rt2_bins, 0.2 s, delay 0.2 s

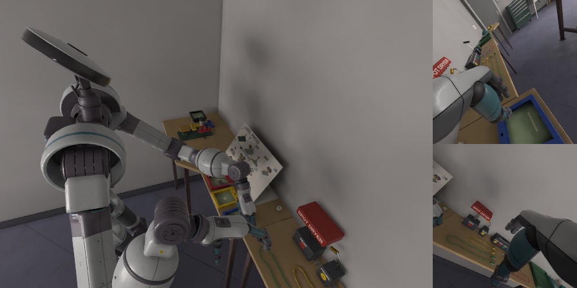R 395 -574 386, 27 -26 -93, 95 -11 30, 119, tips 21 -14 152, 30 130 154, 6 130 155. L 582 -314 61, 5 -5 -100, -2 100 -5, 27, tips 21 -34 154, 33 -81 155, 9 -82 154. Base. Camera 200 -827 1019, 30 72 -62, 93 -36 3

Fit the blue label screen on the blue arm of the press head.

0 128 128 128 128 128 128 0 128 128 128 128 128 128 128 128 128 127 128 117 129 130 128 197 128 128 128 128 128 128 128 128 128 128 128 128
